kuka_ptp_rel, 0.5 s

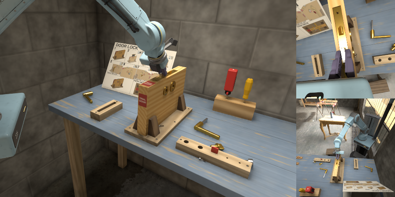R joints 9 42 4 91 46 32 86, 716 4 245, 51 36 -79, 57 -82 -1, 9. Torso joints 577. Base. Camera 353 -684 486, 36 83 -42, 92 -38 5

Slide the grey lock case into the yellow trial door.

PTP_REL {A1 0.23, A2 -0.27, A3 0.50, A4 0.46, A5 -0.06, A6 -0.46, A7 0.18}
GRIP(0.0)
